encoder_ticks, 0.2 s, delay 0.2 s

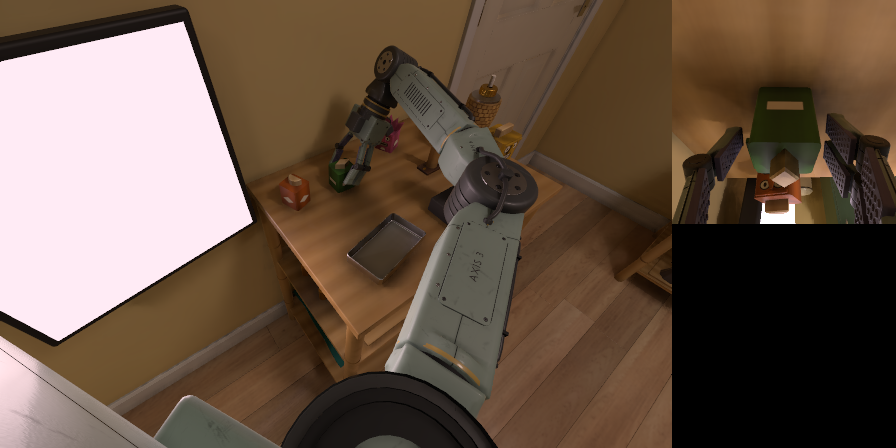R joints 12 92 -83 56 119 -102 -97, 762 256 46, -42 28 -86, -55 -84 0, 74. Torso joints 560. Base. Camera 227 32 506, 60 27 -75, 42 -91 0
2179,3098,1099,2684,3399,889,941,74,560,0,0,2048

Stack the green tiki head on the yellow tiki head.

2185,3086,1098,2705,3391,902,950,18,560,0,0,2048
